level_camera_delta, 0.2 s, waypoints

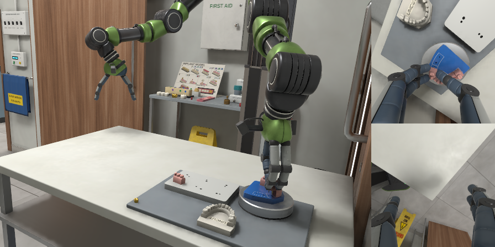R -277 186 1181, 0 100 0, -98 0 -22, 126, tips 0 -75 146, 12 74 147, -12 74 147. L 200 253 576, 2 99 -12, -4 12 99, 9, tips 0 13 145, 12 -13 146, -12 -13 146. Base. Camera 334, 1 23 97, 100 -6 0

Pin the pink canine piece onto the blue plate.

R500500500 L501507500499500500491t500497499i500503499m500503499 B500500500
